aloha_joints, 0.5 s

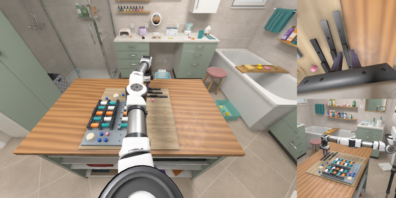R joints -3 90 96 24 83 87 78, 949 -115 36, 0 -1 -100, 99 -16 0, 25. Torso joints 644. Base. Camera 251 -13 589, 71 -11 -70, -16 -99 0
[-0.054, 1.574, 1.683, 0.425, 1.457, 1.527, 1.364, 0.22, 0.644, 0.000, 0.000, 0.000]

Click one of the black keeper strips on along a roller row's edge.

[-0.053, 1.569, 1.684, 0.423, 1.458, 1.522, 1.365, 0.00, 0.644, 0.000, 0.000, 0.000]
